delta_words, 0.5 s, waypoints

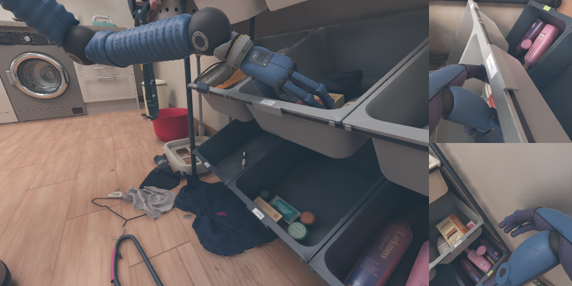R 16 -27 -71, 43 37 82, 86 10 -50, 116, tips 15 -27 139, 23 111 142, 6 111 142, -11 111 137. L 168 97 442, 60 71 37, -57 6 82, 74, tips 15 -38 144, 24 -126 137, 6 -126 142, -8 -21 74. Camera 537, -1 38 93, 100 2 0

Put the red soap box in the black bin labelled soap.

R right 0 tipaway 0 L right 2 down 3 away 1 tipaway 0 close 7t500500500i501508503m500509502r499498498
